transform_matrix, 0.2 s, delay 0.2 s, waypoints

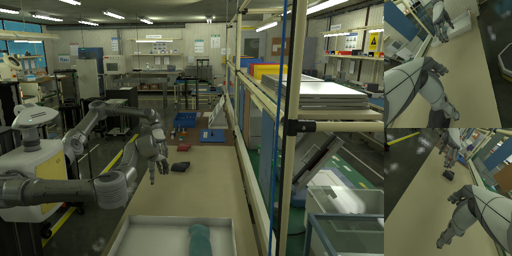R 540 200 942, 0 0 -100, 29 96 0, 104, tips 9 -10 133, 24 112 135, 7 112 135, -11 113 132. L 489 521 944, 1 0 -100, -51 86 -1, 104, tips 9 10 133, 25 -112 135, 6 -113 135, -11 -113 131. Base. Camera 817 -1100 1560, -7 96 -27, 100 7 -1
right matrix: -0.958 0.286 0.001 0.540 0.286 0.958 -0.003 0.200 -0.002 -0.003 -1.000 0.942; gripper: 0.104; thumb: 0.009 -0.010 0.133; index: 0.024 0.112 0.135; middle: 0.007 0.112 0.135; ring: -0.011 0.113 0.132
left matrix: -0.862 -0.506 0.011 0.489 -0.506 0.862 -0.001 0.521 -0.009 -0.007 -1.000 0.944; gripper: 0.104; thumb: 0.009 0.010 0.133; index: 0.025 -0.112 0.135; middle: 0.006 -0.113 0.135; ring: -0.011 -0.113 0.131
base: 0.000 0.000 0.000

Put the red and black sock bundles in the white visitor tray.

right matrix: -0.996 0.088 0.008 0.505 0.088 0.996 0.002 0.268 -0.008 0.003 -1.000 0.942; thumb: 0.008 -0.010 0.133
left matrix: -0.932 -0.363 -0.005 0.452 -0.363 0.932 0.001 0.618 0.004 0.003 -1.000 0.944; gripper: 0.103; thumb: 0.008 0.010 0.133; middle: 0.006 -0.113 0.136
